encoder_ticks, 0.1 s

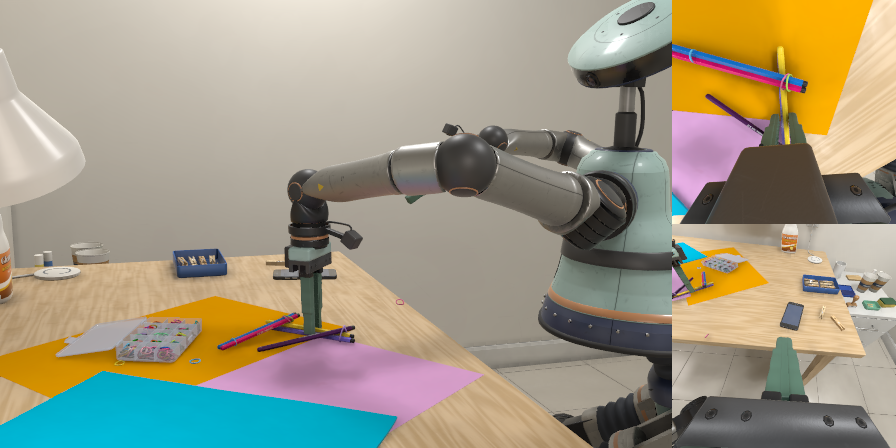R joints 105 50 -90 121 -107 45 38, 489 -46 172, 59 60 -54, 71 -70 -1, 0. L joints -45 118 32 84 113 -78 14, 438 455 22, -3 -1 -100, 8 -100 1, 13. Torso joints 127. Camera -229 1531 417, 49 -85 -17, -87 -50 0
3240,2619,1029,3426,831,2563,2483,0,1539,3393,2416,3009,3329,1155,2207,13,127

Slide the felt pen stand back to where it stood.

3240,2619,1029,3426,831,2563,2484,0,1538,3395,2416,3008,3330,1155,2207,22,127
